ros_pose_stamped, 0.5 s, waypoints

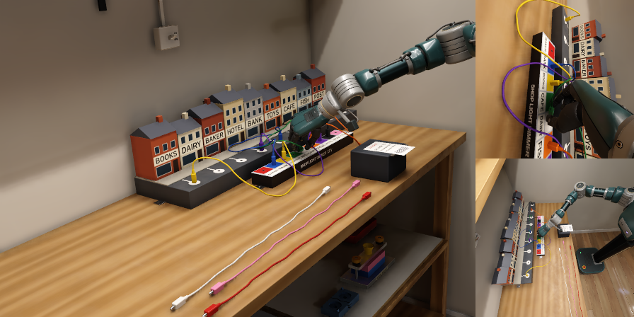R 696 -114 56, 44 -33 -83, 60 80 0, 9, tips 15 29 124, 15 64 126, 6 44 74, -10 40 66, -22 39 60. Base. Camera -160 1148 550, 62 -71 -32, -77 -64 -8
pose: {position: {x: 0.6957, y: -0.1144, z: 0.0558}, orientation: {x: 0.305, y: 0.908, z: -0.089, w: 0.274}}
gripper: {position: 0.0093}
thumb: {thumb_x: 0.0150, thumb_y: 0.0295, thumb_z: 0.1244}
index: {index_x: 0.0151, index_y: 0.0640, index_z: 0.1257}
middle: {middle_x: 0.0064, middle_y: 0.0435, middle_z: 0.0742}
ring: {ring_x: -0.0099, ring_y: 0.0399, ring_z: 0.0659}
little: {little_x: -0.0217, little_y: 0.0390, little_z: 0.0600}
base: {forward: 0.0000, left: 0.0000, turn_left: 0.000}

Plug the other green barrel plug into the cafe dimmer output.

pose: {position: {x: 0.6958, y: -0.1144, z: 0.0558}, orientation: {x: 0.305, y: 0.908, z: -0.090, w: 0.274}}
gripper: {position: 0.0000}
thumb: {thumb_x: 0.0151, thumb_y: 0.0375, thumb_z: 0.1244}
index: {index_x: 0.0161, index_y: 0.0546, index_z: 0.1259}
middle: {middle_x: 0.0064, middle_y: 0.0435, middle_z: 0.0743}
ring: {ring_x: -0.0099, ring_y: 0.0399, ring_z: 0.0662}
little: {little_x: -0.0214, little_y: 0.0391, little_z: 0.0597}
base: {forward: -0.0001, left: 0.0000, turn_left: 0.000}
